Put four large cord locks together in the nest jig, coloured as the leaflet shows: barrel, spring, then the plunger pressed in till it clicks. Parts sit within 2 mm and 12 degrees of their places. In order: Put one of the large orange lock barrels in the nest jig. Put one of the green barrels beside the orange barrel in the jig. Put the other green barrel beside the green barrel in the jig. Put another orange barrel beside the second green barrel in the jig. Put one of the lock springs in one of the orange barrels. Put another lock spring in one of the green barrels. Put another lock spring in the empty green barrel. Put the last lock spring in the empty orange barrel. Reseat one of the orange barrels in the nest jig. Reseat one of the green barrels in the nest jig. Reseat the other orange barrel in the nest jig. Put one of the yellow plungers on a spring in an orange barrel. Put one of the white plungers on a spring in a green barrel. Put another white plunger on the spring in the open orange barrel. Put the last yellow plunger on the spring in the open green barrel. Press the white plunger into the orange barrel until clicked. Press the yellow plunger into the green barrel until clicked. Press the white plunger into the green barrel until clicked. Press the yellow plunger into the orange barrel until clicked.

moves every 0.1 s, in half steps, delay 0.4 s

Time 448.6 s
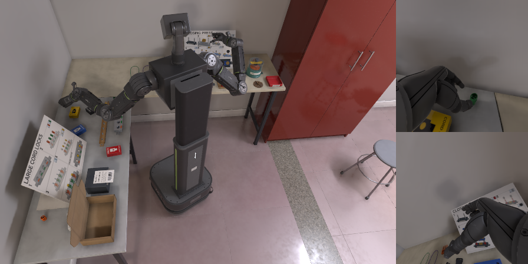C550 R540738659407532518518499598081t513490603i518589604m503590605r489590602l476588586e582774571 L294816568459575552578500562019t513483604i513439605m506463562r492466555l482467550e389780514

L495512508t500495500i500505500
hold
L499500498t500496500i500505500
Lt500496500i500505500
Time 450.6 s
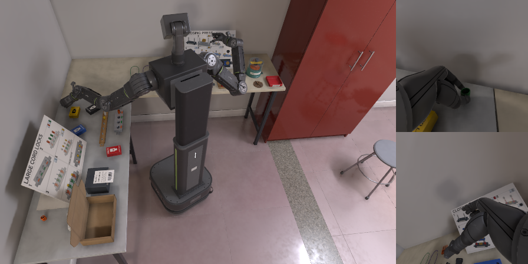C550 R540738659407532518518499598081t513490603i518589604m503590605r489590602l476588586e582774571 L291823573459580544573500569003t512473604i513450605m506463558r492466552l482467547e386775526

L499410498t502494499i501507498m500500499r500500499l500500499
L500434500t502493498i501508497r500499498
L502458499t502492498m500500498l500500498
L502478499t501494498i501505498
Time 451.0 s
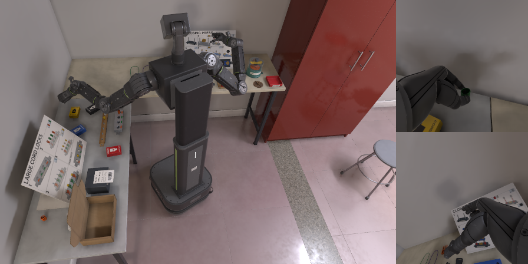C550 R540738659407532518518499598081t513490603i518589604m503590605r489590602l476588586e582774571 L291808573458580544573500569003t512473604i513450606m506463558r492466551l482466546e386775523

Lt500495499i500504499l501500500e494496494
Lm500500501r500500501
Ll500500501
hold
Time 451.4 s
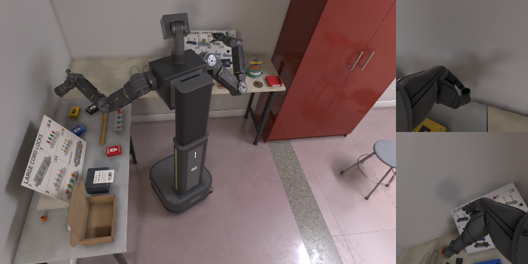C550 R540738659407532518518499598081t513490603i518589604m503590605r489590602l476588586e582774571 L291797573458580544573500569003t513473604i513452605m506463556r492465550l482466545e384774522

B500499500
B496494500
B488485500
L505494497500500500500 B480474501
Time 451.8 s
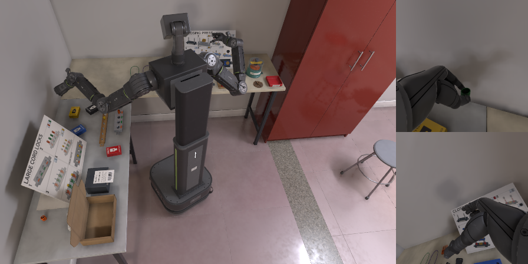C550 R540738659407532518518499598081t513490603i518589604m503590605r489590602l476588586e582774571 L291797573459580544573500569003t513473605i513451606m506463557r492465550l482466545e384773522

B473464501
B467455501
B463450501
B461448502
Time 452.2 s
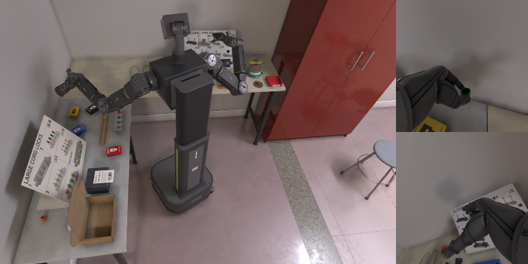C550 R543738659407533518518499598081t513490603i518589604m503590605r489590602l476588586e589775571 L294798573459580544573500569003t513473605i513451606m506463557r492465550l482466546e391773521

B461449502
B463451501
B468457501
B474465501
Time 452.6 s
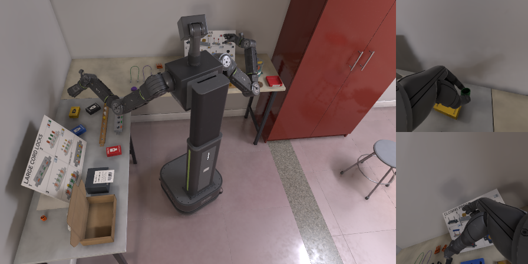C550 R568738658407532517518499598081t513490603i518589604m503590605r489590602l476588586e614775570 L319797571459580544573500569003t513473605i513451606m506463557r492465550l482466546e415773519

B481475501
B489486500
hold
hold
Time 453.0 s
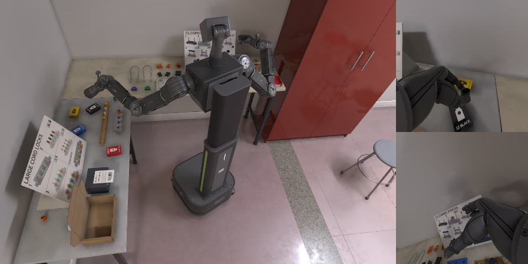C550 R592738657407532517518499598081t513490603i518589604m503590605r489590602l476588586e636774570 L343796569458580543572500569003t513473605i513451606m506463557r492465550l482466546e438773518

hold
hold
hold
hold
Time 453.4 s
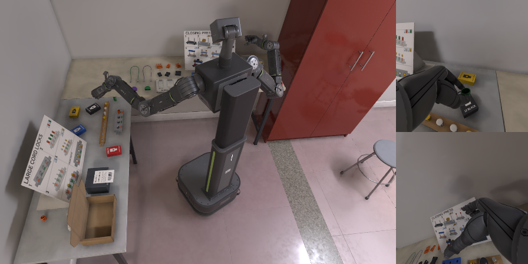C550 R599738656407532517518499598081t513490603i518589604m503590605r489590602l476588586e641774569 L350796568458580543572500569003t513473605i513451606m506463557r492465550l482466546e443773518

L502498499
hold
hold
hold
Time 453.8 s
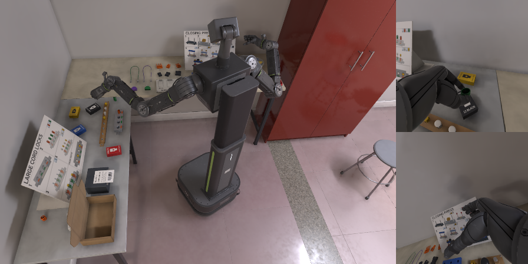C550 R598738657407532517518499598081t513490603i518589604m503590605r489590602l476588586e641774569 L349797568458580543572500569003t513473605i513451606m506463557r492465550l482466546e442773518

hold
L502492499
L502488496
L514486491500502500500
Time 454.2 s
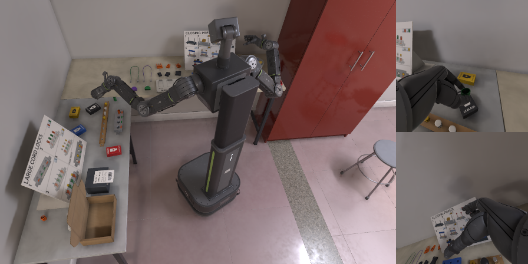C550 R598738657407532517518499598081t513490603i518589604m503590605r489590602l476588586e641774569 L349797568458580543572500569003t513473605i513451606m506463557r492465550l482466546e442773518

L527490483499506498500
L547502470496516498500
L563516458492528495500
L575526450490538495500t501494498i501506498
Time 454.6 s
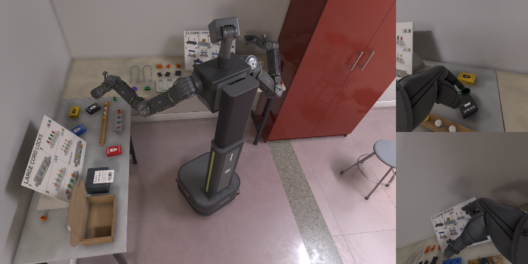C550 R598738657407532517518499598081t513490603i518589604m503590605r489590602l476588586e641774569 L349796568458580543572500569003t513473605i513451606m506463557r492465550l482466546e442773517

L580532450490544495500t501493498i501507498
L580536450489544493500i501508497m500500499r500500499l500500499e535516386
L579540453487544494500t501492498i501509497m500500498r500500498l500499499
L579542453487544494500t502491498l500499498
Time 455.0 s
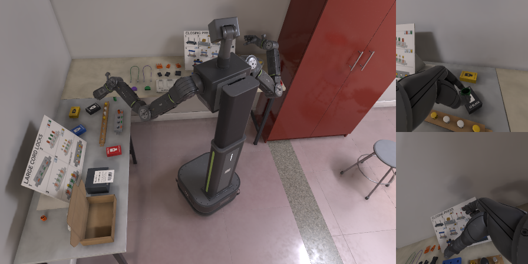C550 R598738657407532517518499598081t513490603i518589604m503590605r489590602l476588586e641774569 L355796565462581545577501564003t513473605i513451606m506463557r492465550l482466546e445777510

L577544454489546493500m500500498r499500498
L575548453489546493500m500499498r499499498
L571550455489542493500t501491497l500500499
L558546464492530495500
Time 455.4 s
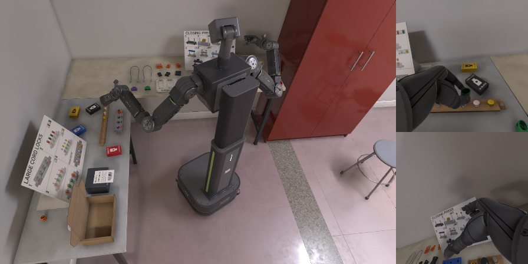C550 R598738657407532517518499598081t513490603i518589604m503590605r489590602l476588586e641774569 L370803556477586546591502541002t513472604i513452605m506463556r492465549l482466545e453781488

L542536473
L525526484499508498500t500493498i501507498
L514516491t500496499i501505499r500500501l501500501
L505508497i501504499m499501502r500501502
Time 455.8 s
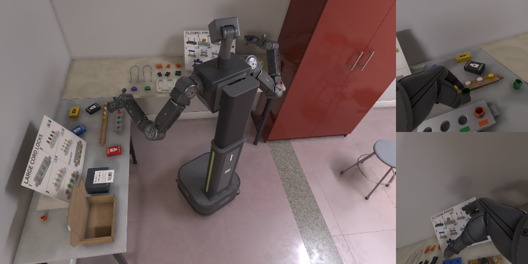C550 R598738656407532517518499598081t513490603i518589604m503590605r489590602l476588586e641774569 L382811549491589544599501517003t514472605i513451605m506462554r491464547l481465543e458780474

Lt500496499i501505498l501501502
Lm500501503r500501502
hold
hold
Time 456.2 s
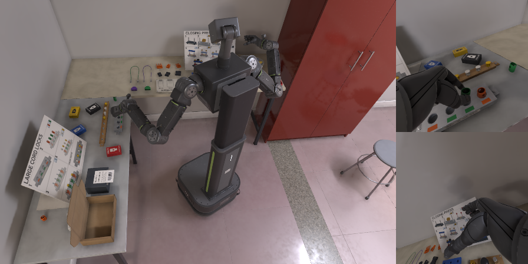C550 R598738656407532517518499598081t513490603i518589604m503590605r489590602l476588586e641774569 L387815546494590544599500512003t514472604i513451606m506462553r491464548l482465543e461780471

L498510497506500501500
L497518495509500504500
L497520495509500504500
L498516497
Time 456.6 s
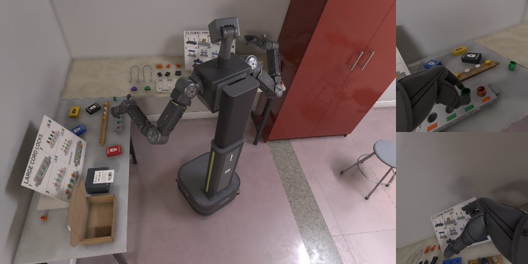C550 R598738656407532517518499598081t513490603i518589604m503590605r489590602l476588586e641774569 L387815546495590544599500512003t513473605i514451605m506463556r491465550l482466545e461780471

L500512500
L500510500501500502500
L501506502504500502500
L501502502509500504500
